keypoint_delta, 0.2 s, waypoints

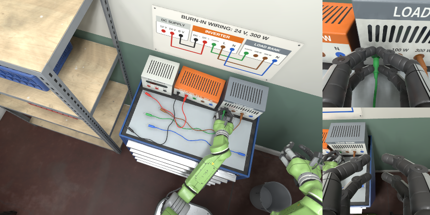R 498 823 152, 23 65 73, 95 0 -30, 18, tips 18 -17 146, 18 17 147, -18 17 146, -18 -17 147. L 336 1082 392, 28 42 87, 95 0 -31, 0, tips 18 6 146, 18 -7 147, -18 -11 146, -18 11 147. Base. Camera 1141, 1 93 36, 100 -1 0

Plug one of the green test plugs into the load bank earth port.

R500500500496500502504500499t500500500i500500500m500500501r500500501 L500501500515500495487500504t500512500i500490500m500494500r500505500 B500500500
